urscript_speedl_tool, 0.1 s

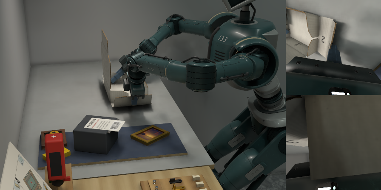R -141 682 1871, -74 65 -15, 20 0 -98, 2. L -41 659 1568, -9 89 44, 17 45 -88, 0. Base. Camera 1505, 0 38 93, 100 1 0

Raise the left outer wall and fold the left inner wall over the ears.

speedl(in_tool([0.000, 0.000, 0.000, 0.00, 0.00, 0.00]), a=5) # right
rq_move(255) # right
speedl(in_tool([0.002, -0.071, -0.017, -0.27, -0.01, -0.02]), a=5) # left
rq_move(254) # left
set_base([0.000, 0.000, 0.00])
